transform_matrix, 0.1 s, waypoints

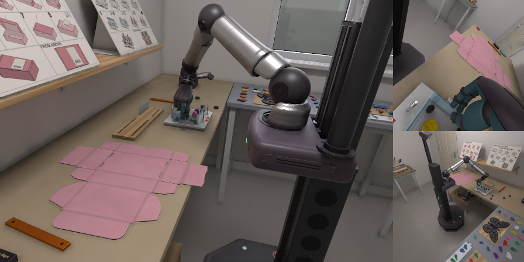R 434 -310 837, 1 -1 -100, -5 100 -1, 3, tips 15 36 124, 24 54 125, 6 53 125, -10 43 56, -22 42 51. Base. Camera 174 812 1294, 16 -89 -42, -97 -21 7
matrix: -0.999 -0.050 0.013 0.434 -0.050 0.999 -0.013 -0.310 -0.012 -0.014 -1.000 0.837; gripper: 0.003; thumb: 0.015 0.036 0.124; index: 0.024 0.054 0.125; middle: 0.006 0.053 0.125; ring: -0.010 0.043 0.056; little: -0.022 0.042 0.051
base: 0.000 0.000 0.000

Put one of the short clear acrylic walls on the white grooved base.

matrix: -0.999 -0.050 0.007 0.434 -0.050 0.999 -0.020 -0.310 -0.006 -0.020 -1.000 0.836; gripper: 0.032; thumb: 0.014 0.022 0.124; index: 0.024 0.070 0.125; middle: 0.006 0.070 0.125; ring: -0.010 0.042 0.060; little: -0.022 0.041 0.054
